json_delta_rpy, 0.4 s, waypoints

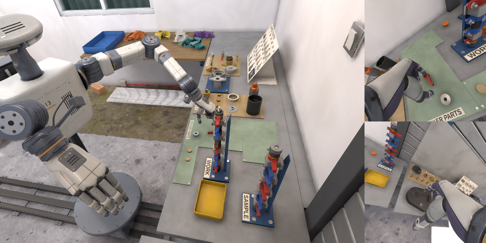R 589 -211 404, 0 0 -100, 100 0 0, 96, tips 15 -12 123, 21 106 124, 4 106 125, -13 107 122, -28 104 102. L 573 405 89, -2 -14 -99, -96 -27 6, 32, tips 15 -14 124, 15 -79 125, 6 -43 74, -10 -40 66, -21 -39 59. Camera 906 -331 833, -41 62 -67, 87 48 -9

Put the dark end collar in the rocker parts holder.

{"right": {"position": {"x": 0.1, "y": 0.0, "z": 0.0}}, "left": {"position": {"x": 29.9, "y": 21.3, "z": 11.2}, "rotation": {"roll": -4.5, "pitch": -2.5, "yaw": -25.8}, "thumb": {"thumb_x": 0.0, "thumb_y": -0.1, "thumb_z": 0.0}, "index": {"index_x": 0.0, "index_y": -0.1, "index_z": 0.0}, "middle": {"middle_x": 0.5, "middle_y": -0.1, "middle_z": 0.1}, "ring": {"ring_x": -0.1, "ring_y": 0.1, "ring_z": 0.0}, "little": {"little_x": 0.3, "little_y": 0.0, "little_z": 0.0}}}
